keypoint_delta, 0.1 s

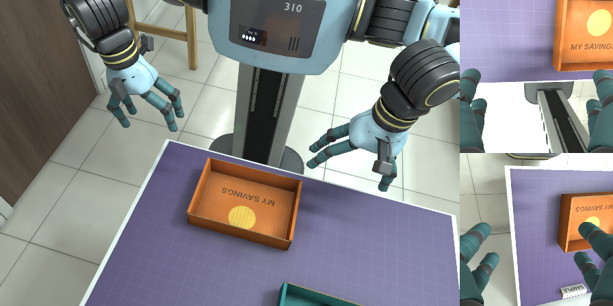R -129 500 446, 22 97 -7, 94 -23 -26, 89, tips 19 -54 131, 19 51 130, -19 51 131, -19 -51 130. L 239 499 342, -12 99 2, -96 -12 27, 112, tips 19 66 131, 19 -65 131, -19 -65 131, -19 66 131. Base. Camera 677, 4 81 59, 100 -5 0

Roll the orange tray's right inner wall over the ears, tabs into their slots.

R498495503473504509517501497t500490501i500514501m500514501r500486501 L534498497495495503495503504t500501499i500500500m500500500r500500500
